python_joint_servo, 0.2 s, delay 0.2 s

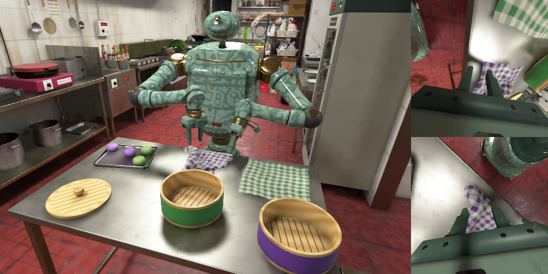R joints 77 22 -80 116 114 -124 79, 388 -47 69, 0 0 -100, -81 59 0, 50. L joints 56 46 -84 143 55 -105 32, 361 115 28, 46 -20 -86, 88 0 47, 30. Torso joints 274. Base. Camera 1354 280 554, -87 -25 -42, -28 96 1
right.servo_j([1.345, 0.385, -1.404, 2.020, 1.987, -2.159, 1.383])
right.gripper.move(0.050)
left.servo_j([0.976, 0.798, -1.470, 2.493, 0.960, -1.825, 0.552])
left.gripper.move(0.030)
torso.move(0.274)
base.move(0.000, 0.000, 0.000)

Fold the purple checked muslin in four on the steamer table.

right.servo_j([1.384, 0.408, -1.333, 2.000, 2.101, -2.232, 1.193])
right.gripper.move(0.060)
left.servo_j([1.165, 0.772, -1.368, 2.460, 1.486, -1.892, 0.591])
left.gripper.move(0.060)
